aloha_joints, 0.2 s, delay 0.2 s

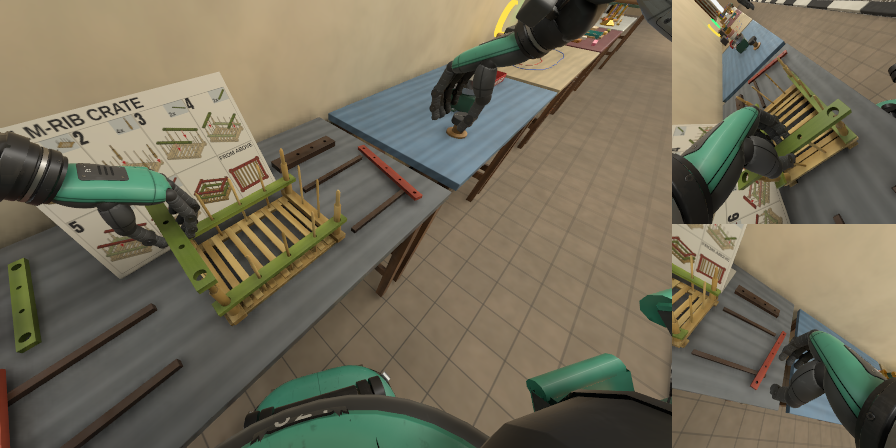R joints 84 81 -54 110 90 -75 10, 491 -333 265, 0 0 -100, 94 34 0, 40, tips 14 19 124, 21 74 125, 4 74 125, -12 75 122, -28 77 109. L joints 67 77 -51 130 99 -66 -14, 389 170 174, -2 1 -100, -44 90 2, 20, tips 15 -30 124, 22 -66 125, 4 -65 125, -13 -63 121, -27 -62 109. Torso joints 240. Base. Head -14 44. Camera 135 -20 465, 60 -17 -78, -23 -97 3
[1.169, 1.341, -0.898, 2.269, 1.736, -1.150, -0.244, 0.21, 0.015, -0.030, 0.124, 0.022, -0.066, 0.125, 0.004, -0.065, 0.125, -0.013, -0.063, 0.121, -0.027, -0.062, 0.109, 1.462, 1.415, -0.948, 1.922, 1.569, -1.311, 0.167, 0.42, 0.014, 0.019, 0.124, 0.021, 0.074, 0.125, 0.004, 0.074, 0.125, -0.012, 0.075, 0.122, -0.028, 0.077, 0.109, 0.240, 0.000, 0.000, 0.000, -0.237, 0.772]

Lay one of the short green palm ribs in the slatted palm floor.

[1.126, 1.351, -0.921, 2.275, 1.699, -1.103, -0.261, 0.05, 0.016, -0.055, 0.115, 0.021, -0.050, 0.120, 0.004, -0.058, 0.123, -0.012, -0.059, 0.120, -0.027, -0.062, 0.109, 1.462, 1.415, -0.948, 1.922, 1.569, -1.311, 0.167, 0.42, 0.015, 0.019, 0.124, 0.021, 0.074, 0.125, 0.004, 0.074, 0.125, -0.012, 0.075, 0.122, -0.028, 0.077, 0.109, 0.240, 0.000, 0.000, 0.000, -0.236, 0.772]
